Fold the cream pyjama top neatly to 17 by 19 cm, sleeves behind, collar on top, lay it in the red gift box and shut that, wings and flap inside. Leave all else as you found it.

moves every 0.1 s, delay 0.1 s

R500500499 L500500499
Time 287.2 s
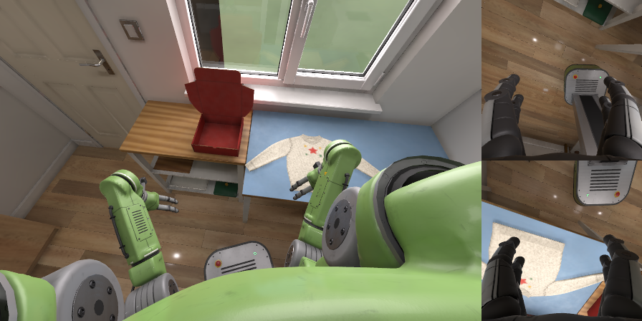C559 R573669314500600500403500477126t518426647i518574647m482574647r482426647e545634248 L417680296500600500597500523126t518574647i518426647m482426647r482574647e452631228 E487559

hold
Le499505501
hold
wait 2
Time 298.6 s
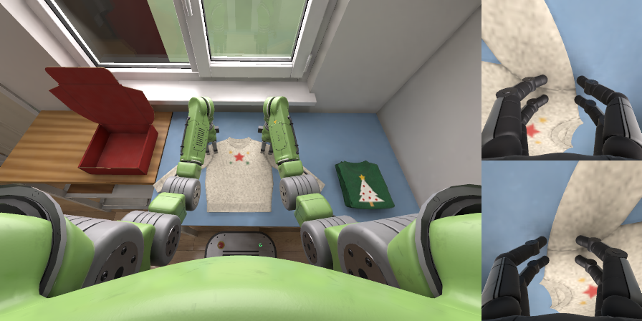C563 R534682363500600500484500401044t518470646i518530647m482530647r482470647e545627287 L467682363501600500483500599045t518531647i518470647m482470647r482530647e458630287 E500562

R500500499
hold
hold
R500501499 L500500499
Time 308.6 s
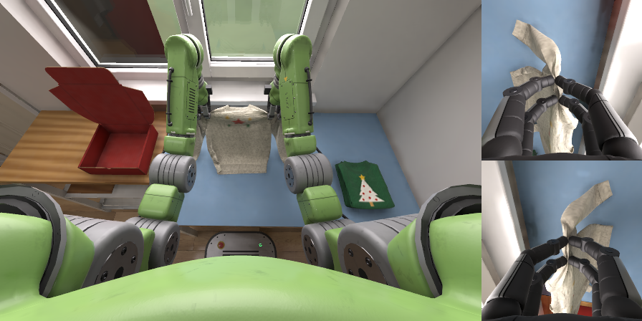C563 R534629371500598518499518402000t519503644i518518645m482517645r482502644e544604292 L466629370500599517499483598000t519496644i518482644m482487646r482502646e459606293 E500562

R500471510506499499500 L500471509507501500500
R501472510506500499500 L500472510506500500500
R501474511507500500500 L499473512507500500500
R500474513507500500500 L500474513507500501500
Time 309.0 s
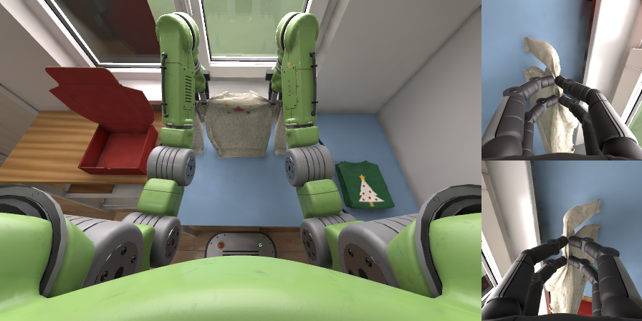C563 R534617376500596527500527404000t519503644i518518645m482517645r482502644e543599295 L466616376500596527499473596000t519496644i518482644m482487646r482502646e459602297 E500562

R500474515507500500500 L500474514507500501500
R500474515507500500500 L500474515507500500500
R501475516508500500500 L500475516507500500500
R500475517508500500500 L499476517507500500500
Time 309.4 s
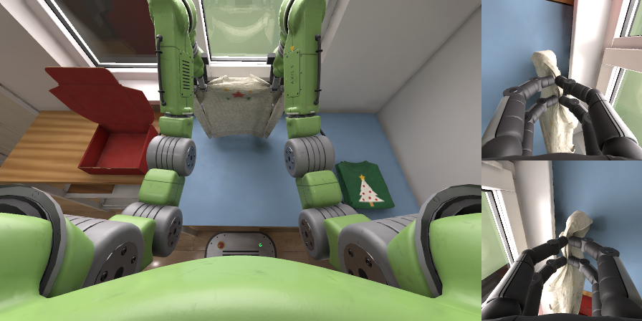C563 R534606383500593537500537407000t519503644i518518645m482517645r482502644e543595300 L466605383500593536500464593000t519496644i518482644m482487646r482502646e459597301 E500562

R500478515506500500500 L500479516507500500500
R500483512505500500500 L500482513506500500500
R500488509504500500500 L500487509504500500500
R501491506503500500500 L499491505503500500500
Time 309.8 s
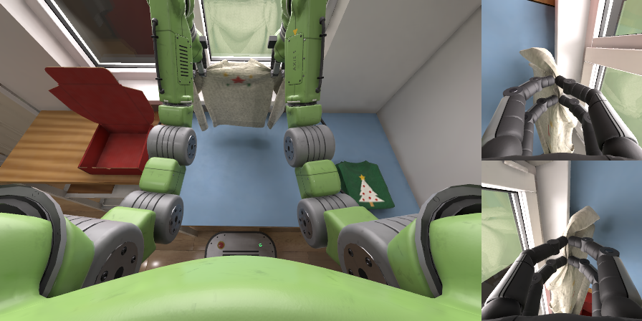C563 R534597390500589545500545411000t519503644i518518645m482517645r482501644e542592305 L466596390500589545499455589000t519496644i518482644m482487646r482502646e460594307 E500562

R501494502 L500495502
hold
hold
hold
